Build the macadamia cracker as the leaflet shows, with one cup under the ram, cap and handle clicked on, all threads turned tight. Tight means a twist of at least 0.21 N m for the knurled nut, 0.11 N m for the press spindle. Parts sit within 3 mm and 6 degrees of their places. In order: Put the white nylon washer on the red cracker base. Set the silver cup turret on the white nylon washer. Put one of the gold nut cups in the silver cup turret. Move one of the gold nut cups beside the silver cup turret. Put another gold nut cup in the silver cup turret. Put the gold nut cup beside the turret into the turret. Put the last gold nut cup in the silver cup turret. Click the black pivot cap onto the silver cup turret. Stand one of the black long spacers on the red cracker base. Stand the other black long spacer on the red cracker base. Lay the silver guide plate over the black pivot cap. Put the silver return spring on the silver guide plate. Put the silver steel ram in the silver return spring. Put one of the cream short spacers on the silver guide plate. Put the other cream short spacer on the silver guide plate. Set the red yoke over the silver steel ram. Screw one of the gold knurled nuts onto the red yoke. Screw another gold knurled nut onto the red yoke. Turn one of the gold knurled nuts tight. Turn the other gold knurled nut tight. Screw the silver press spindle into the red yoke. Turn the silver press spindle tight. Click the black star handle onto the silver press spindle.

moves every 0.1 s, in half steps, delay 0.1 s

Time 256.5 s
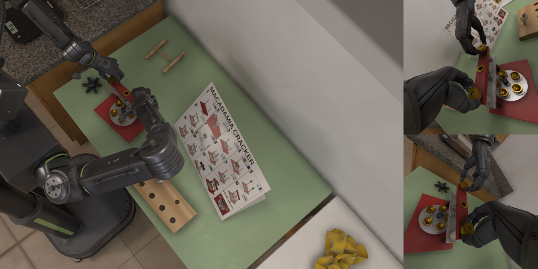C571 R460847396500600499475501597022t511522604i520556605m506557605r492533551l482533546e487756320 L434848421500600501401500511022t513478604i520443605m505444605r492466550l483467545e355768460

R499496498502540499500i499496499r500500498l500501498 L498498497500538500500t501491498i499507498m500505498r500499498l500499499
R500496500502540499500r500501498 L498498497500538500500l500499499
R499498498500546500500m499495498 L496498498500544500500t501488497i499508498m500506498e521464484
R499498498500556500500 L497498500500554500500t501486497m500507498r500499499l500499499e507502500
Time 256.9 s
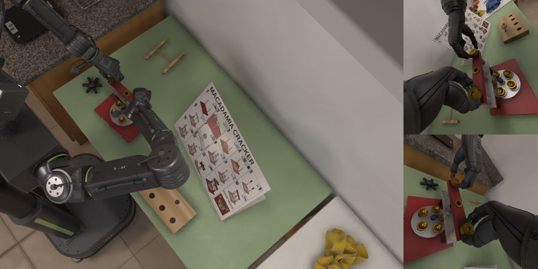C571 R460847396500600499497501600023t512521604i520556605m506557605r492534548l482534543e490764316 L434848421500600500405500532022t513479604i520444605m505444605r492465548l482466543e356765458

R499498498500566500500 L499498498500564500500t502486497i498509498e490558520
R497498500502572499500r499501499l500501499 L499498498499572498500e479598531
R498498501502586499500t501511497i499494498m500494498 L496500498500588500500
R497498500500608500500t501513497i499493499e484502585 L496500498497610500500
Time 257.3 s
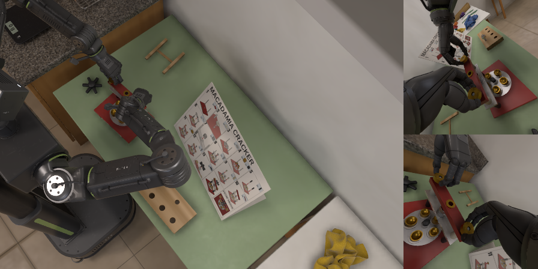C571 R460847396500600499533501594023t513522604i520557605m505557605r492535547l482535543e492769318 L434847421499600501422499563022t514478604i520443606m505444605r492464547l482465543e355769460

R497498500500630500500t501515496i499493499m500493498r500501500e456464627 L496500498498632501500
R497498500499642498500e422426652 L496500498497646500500
R497498500499624496500i499493498r500501500e416422634 L496498498497626500500e588530483
R499496498499580496500 L496498498497580500500
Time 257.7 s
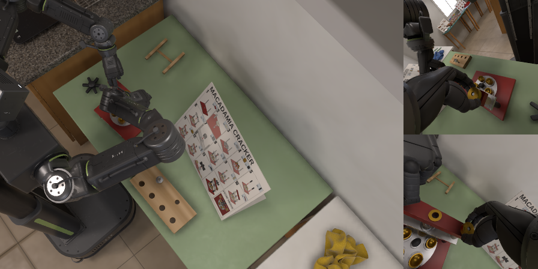C571 R460847396498600500586501551022t512522604i520556606m505557605r492536547l482535542e487766334 L434848421500600501482499598022t514478604i519443606m505444605r492464547l482465543e362782462

hold
L498498497500512500500
hold
Rt503510498i499496499m500495498
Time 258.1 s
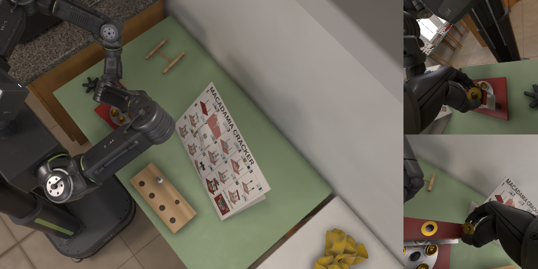C571 R460847396500600500596500528022t512522604i520556605m505557605r492536547l482535542e479760345 L434847421500600499507501600022t513478605i519444606m505444605r492464547l482465543e369784460

hold
R499498498500498500500t502508498i499497499m500496498e496492501 L497498500503496500500t501489497i500507498m500505498
R499498498500484500500t500503500i500499500m500499500e487476500 L496498498503482500500t500496499i500502499m500502499
R499498498500464500500t499500500i500501500m500501500e492468486 L496500498502462499500t500501500i500499500m500499500
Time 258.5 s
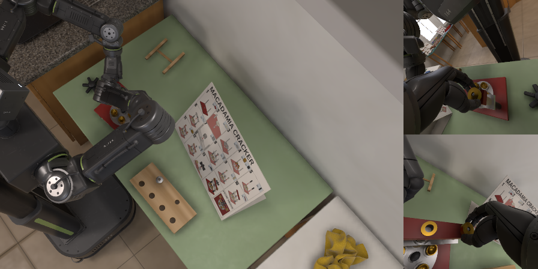C571 R460847396500600500596500528023t512521605i520556605m505557605r492536547l482535542e479759345 L434847421500600500507500600022t513479605i520444606m505444605r492464547l482465543e369784460

R496498498500426500500t499500500m500502500e518482451 L496500498502424499500t500501500i499499500m500499500
R498498497500392500500t500499500i500502500m500502500e554518406 L497500500500390500500t501501500i499498500m500498500
R499498496500370500500t499498499i500503500m500503500e578558368 L498500501501368502500t501502500i500497500m500498500
R501498494501364502500t499497499i500504500m500504500e579582352 L502498499502362499500t501503500i500496500m500497500e444422495
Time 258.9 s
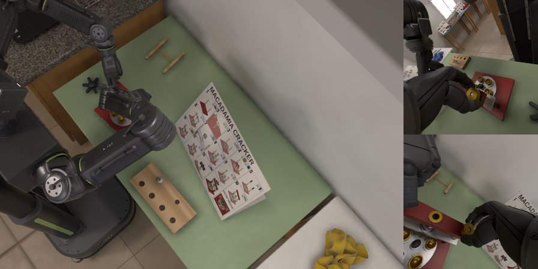C571 R460847397500600499576501565027t512519605i520558605m505560605r492536547l482535542e481756339 L433848421499600501465499594027t513481605i519441606m505440606r492464547l482465543e362782461

R502500496503376500500e562582367 L503496498500376497500i500497500
R503500498503394500500t500498500m500501500r500500502l500498502e540564397 L499494496499394496500i500498500m500499499e496400475
R502498499504408499500t501500500r500499503l500498504e521542429 L495494494496412495500t500501500i500499500r500501502l500501502e496450488
R499498498503414500500m500499500r500497504l500499503 L494496492496420498500i500501500m500500499r500502505l500501504e480514507
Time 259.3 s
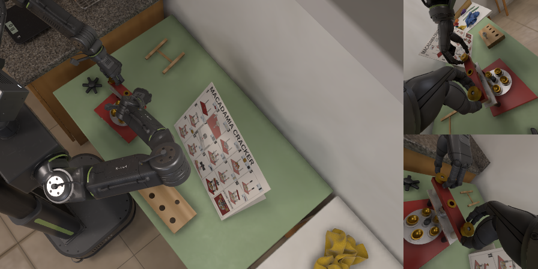C571 R460847396500600498519502598033t511517604i520561605m505563605r492536548l482534543e491768318 L434848421499600502414498550033t513483605i519437606m505438605r492464547l482465543e355769460

R497498500501418502500r500499505l501500505e495476486 L496496495498420497500t499500500m500501500r500501505e476568521
R500498500501420502500e489464506 L500498500500418497500r500500503
R502496503503422500500r500501503 L501496502500416497500r500500502l501501503
R502496503503414500500r500500502 L503496500500410497500
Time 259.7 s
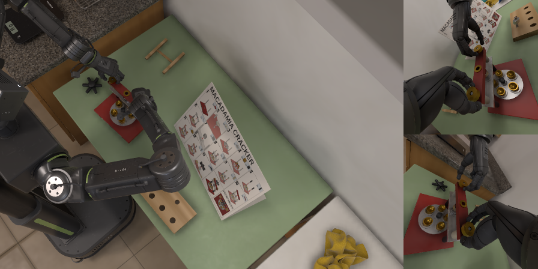C571 R460848396501600498473502596032t512517604i520561605m505562605r492534554l482533549e491767314 L433848421499600500400499508033t513484605i519438606m505438605r492466552l482466547e353774461

R501498502503400500500l500500501 L500498497500396497500r500500502e560524497
R499498498502382503500 L502498496502382499500l500500501e596494485
R498498497501366504500 L502498496502368499500r500500502l500500501e636452457
R496498498501356504500 L500498497502360499500e662402422
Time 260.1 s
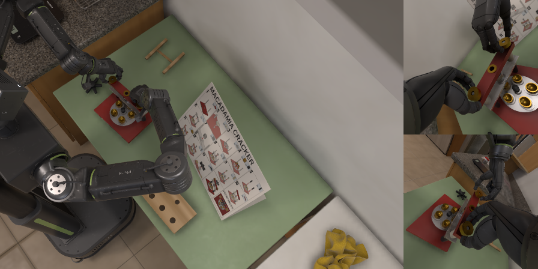C571 R460847396502600499426502567032t512517604i520561605m505562605r492534555l482533550e494776314 L433848421499600499412499452032t512484605i519439606m505439605r492466554l482467549e360778461

R496498498501352504500 L499498498503354500500e668374387
R494496499501360504500e475514609 L496496501504362502500i501500500e645382377
R494496499500400503500 L496496501506400501500e596422405
hold
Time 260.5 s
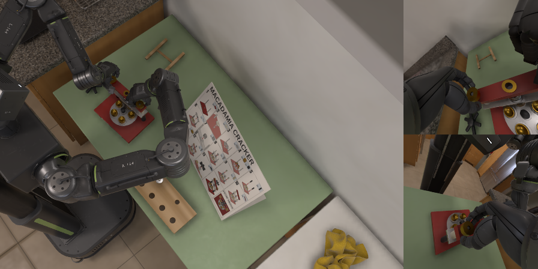C571 R460847396500600500400500494032t512517604i520561605m505562605r492534555l482533550e493785328 L434848420501600498471499404032t512484605i520439606m505439605r492466556l482467550e385762448

hold
L496498501501494502500
R499500498
hold
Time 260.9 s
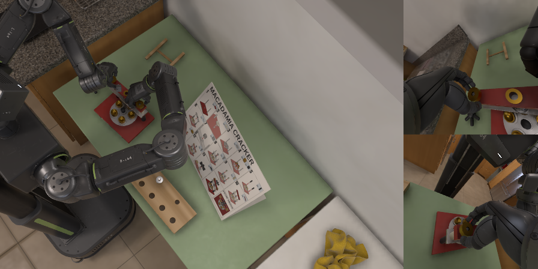C571 R460847396500600500402500479032t512517604i520561605m505562605r492534555l482533550e491784334 L433847420501600500487500401032t512484605i520439606m505439605r492466556l482467550e391757441

hold
hold
R499498498502502499500t500503500i500496500m500497500 L499498498500502500500t500496500i500504500m500503500e502492496
R499498498502506499500t500504500i500494500m500495500 L500498500500508500500t500495500i500506500m500505500e503484488
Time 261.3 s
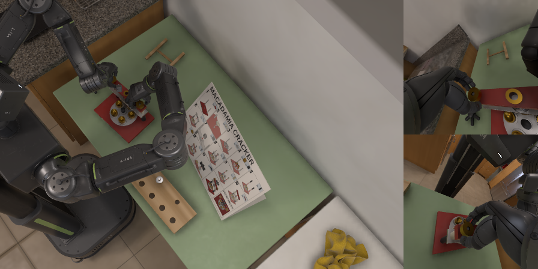C571 R460847396500600500402500479032t512517604i520561605m505562605r492534555l482533550e491784334 L433848420500600500487500401032t512483605i520439606m505439605r492466556l482467550e391757441

R499498498500518500500t500504500m500495500 L499498498500520500500t500495500i500506500e498474487
R498500497500536500500t500503501i500499500m500497500e508494474 L499500498500536500500t500495500i500502500m500505500
R499500498500572500500t500501501m500500499 L499500498500572500500t500497499i499503499m500501500
R500500497500608500500t501504499i499495499m500497499e517476419 L499500498498606501500t500491498i499506498m500503499r500500498l500500499e426498549
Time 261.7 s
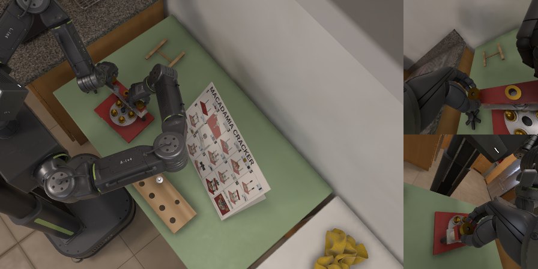C571 R460847396500600500400500491025t512520605i521558606m505558606r492534555l482533550e491784332 L434847421500600500474500403024t513480605i521442606m505443606r492466556l482467550e391754439

R499500498500634500500t502510497i499492498m500494498r500500498l500500498 L496500498498632501500t501486496i499509498m500506497l500500498e386532584
R499498498500642500500t502514496i498490498m500492498 L496498498500642500500t500485496i499507498m500506497r500500497e356568605
R497496500503632500500r500500498 L496498501500634497500t500485496i499507498m500507497l501500498e353582597
R496496501504618502500t502512497r500500498l501500498 L497498502500620497500t499486496i499508498m500508497r500500498l501499498e370580574
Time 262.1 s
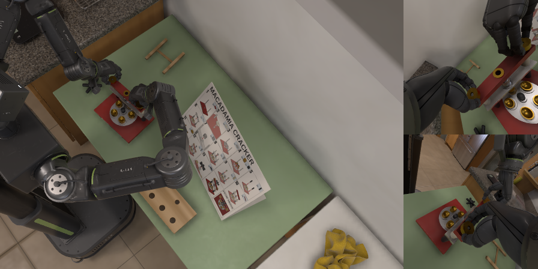C571 R460848396502600499419502558022t512522604i520557606m505557605r492534553l482533548e493778319 L434848420498600499418498443021t514477604i520445605m505443605r492466553l482467548e376757449

R497498500504604502500r500500498e443350538 L497498502500604497500r499500498e395562547
R498496497502582503500t501513496m500495498r500500498l501500498e442370549 L497498502500582497500r499500498l500500498e426542529
R496496495500560503500t501514496i499493498r500500498l500500498e467432525 L497498502499562496500e452524514
R495496496500546503500 L498498501498548497500r500500498l500500498e472512506
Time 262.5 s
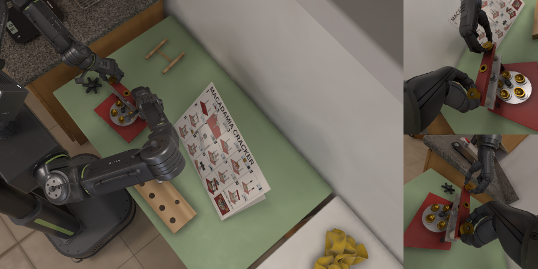C571 R460848396501600500463501593022t513521604i520556606m505556605r492534551l483533546e487757320 L433848420499600501400499496021t513477604i521444605m506442605r491466551l482467546e358767459

R498498497501542502500t501511497i499494498m500496499r500500498l500500498e527548469 L500498500499542498500e484502502
R499496498502542499500t503510498r500500498 L500498500500540500500
R500496500502540499500t504511497 L498498501500538500500r500499498l500499499
R500498500502540499500t504512497i499492498m499493498r500501498l500501499 L498498501500538500500
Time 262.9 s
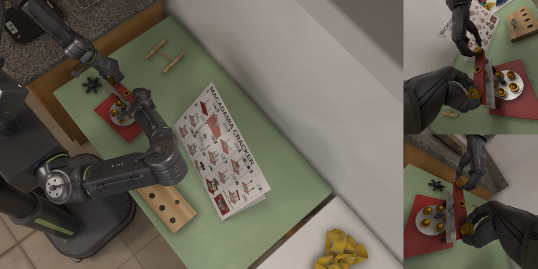C571 R460847396500600499485501599023t511522604i520557606m505557605r492534549l482533544e489760317 L433848420500600500402500521021t514477604i521445605m506443605r492466549l482467544e354768460

R499498498500544500500t503513497 L498498501500542500500e523454480
R499498498500554500500t502509498i499494499m500496499 L500498503500550500500e514486492
R499496498500562500500m500497499r499501499l500501499 L501498502502560499500
R497498500502568499500i499493498e503522530 L500498500500568500500e482590529
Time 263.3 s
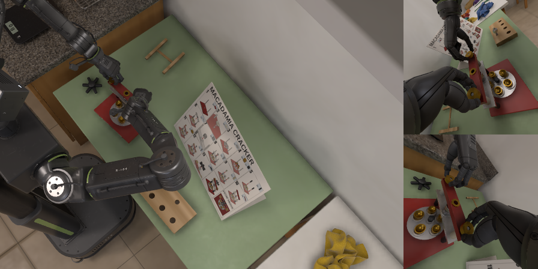C571 R460848396500600499511501599023t513522604i520557606m505557605r492535547l482534543e491767315 L433848420499600500410499544021t514477604i521445605m506443605r492465548l482466543e357762457

R498498501500578500500t501511497i499492498m500495498 L500498500500580500500
R498498501500602500500t502513496i499491497m500494497r500501500e488510580 L498498501497602500500
R497498500500624500500m500494498e466478617 L498498501497624500500
R497498500499640498500e435440645 L500498500496642501500t497486496r500499499l500499499
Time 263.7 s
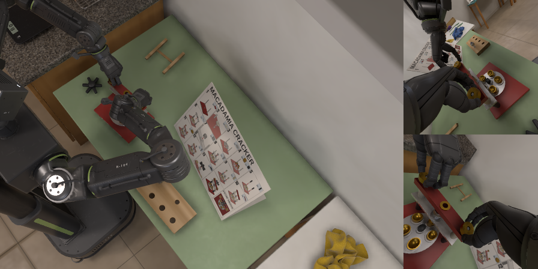C571 R460847396499600500556501583022t512522604i521556605m505556605r491536547l482535542e492771321 L433848421499600502440498580021t514477604i521445605m506443605r492465548l482466543e356776461

R497498500499632498500e415420643 L500498500494634499500e592540485
R497496500499594496500 L499498498494594499500
L500496497497550500500
hold
